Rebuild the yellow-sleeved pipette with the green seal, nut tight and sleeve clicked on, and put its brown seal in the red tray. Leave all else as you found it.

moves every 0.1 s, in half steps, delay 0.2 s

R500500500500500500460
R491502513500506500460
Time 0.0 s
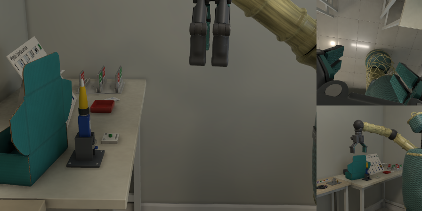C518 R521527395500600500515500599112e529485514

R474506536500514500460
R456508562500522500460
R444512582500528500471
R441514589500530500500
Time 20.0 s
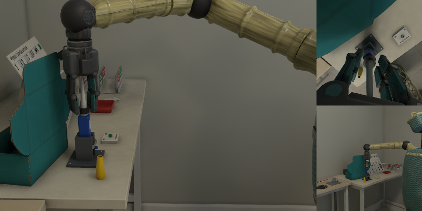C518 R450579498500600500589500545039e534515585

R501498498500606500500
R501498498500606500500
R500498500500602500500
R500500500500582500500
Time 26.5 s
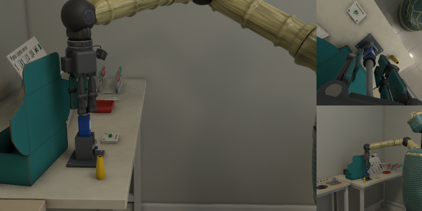C518 R450579498500600500556500417032e536504581

hold
hold
R501500498500478500500
R503500500500452500500
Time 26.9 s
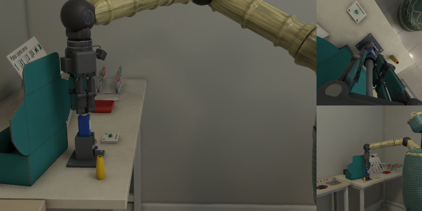C518 R450579498500600500556500417025e536504581

R502500501500424500500
R500500500500404500500
R500500500501396498500
R500500500501394498500
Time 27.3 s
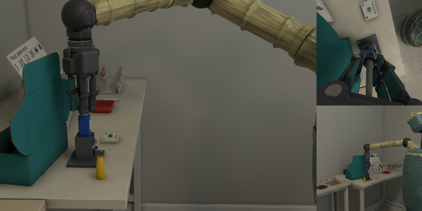C518 R450579498500600500585500448025e536507582

R500500500502392501500
R500500500500394500500e492532509
R500500500501396498500
R500500500503396500500
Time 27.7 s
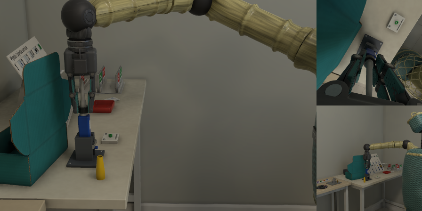C518 R451579498500600500597500524025e534513584

R500500500502398501500
R500500500500398500500
R500500500501398498500
R500500500503398500500
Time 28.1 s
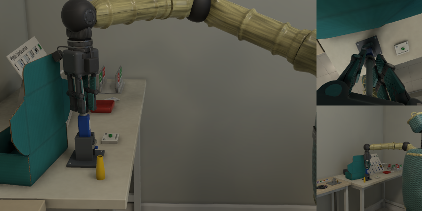C518 R450579498500600500553500585025e533519586

R501500498502398501500
R500500500500398500500e493522502
R500500500501410498500
R500500500503430500500
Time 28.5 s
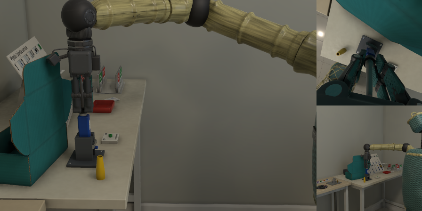C518 R450578497500600500479500598025e532523587

R500500500502456501500
R500500500502482501513
hold
hold
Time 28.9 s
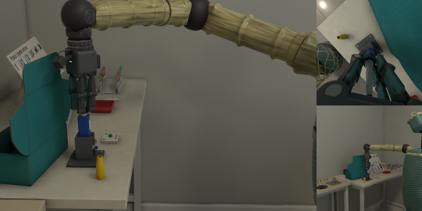C518 R450578498500600499439501579025e531526587

hold
hold
R500500500500514500500
R500500500500536500500
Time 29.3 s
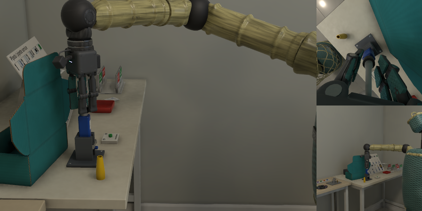C518 R450578498500600500438500579038e531526587

R501498498500562500500e501494498
R501498498500584500500
R500500500500598500500
R500498500500602500500
